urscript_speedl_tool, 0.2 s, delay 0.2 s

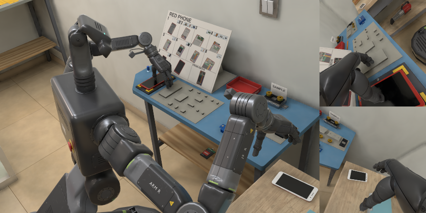R 237 747 751, 0 100 0, 89 0 46, 96, tips 15 -12 123, 21 106 124, 4 106 125, -13 107 122, -28 104 102. L -104 967 1470, 1 100 1, -67 0 74, 88, tips 13 7 123, 24 -97 125, 7 -96 125, -10 -40 66, -21 -39 59. Base. Camera 993, -7 60 79, 99 12 0

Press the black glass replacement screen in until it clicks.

speedl(in_tool([0.003, 0.002, 0.000, 0.00, 0.00, 0.00]), a=5) # right
rq_move(0) # right
set_thumb([0.000, 0.000, 0.000]) # right
set_index([0.000, 0.000, 0.000]) # right
set_middle([0.000, 0.000, 0.000]) # right
set_ring([0.000, 0.000, 0.000]) # right
set_little([0.000, 0.000, 0.000]) # right
speedl(in_tool([0.007, 0.009, -0.087, -0.02, -0.01, 0.01]), a=5) # left
rq_move(12) # left
set_thumb([0.003, 0.038, 0.001]) # left
set_index([0.000, -0.026, 0.003]) # left
set_middle([0.000, -0.042, 0.000]) # left
set_ring([0.000, 0.000, 0.000]) # left
set_little([0.000, 0.000, 0.000]) # left
set_base([0.000, 0.000, 0.00])
